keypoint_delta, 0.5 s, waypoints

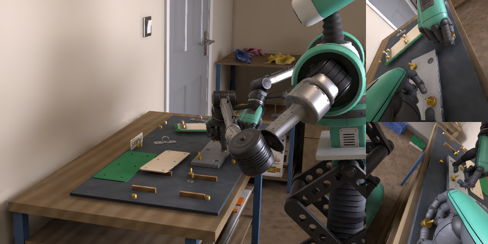R 257 588 1914, 0 100 0, -46 0 -89, 8, tips 17 29 107, 18 60 108, 6 44 74, -10 40 66, -21 39 59. L 139 565 1776, 0 100 0, 5 0 -100, 17, tips 17 -24 107, 18 -68 108, 6 -44 65, -10 -41 57, -22 -40 52. Base. Camera 600, 0 26 97, 100 -1 0

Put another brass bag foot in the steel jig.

R496487499497499492503499507t501507497i501493496m500500497r500500497l501500498 L462475429493499496511500504t500502500i499496499m500501509r500501506l500501505 B500500500
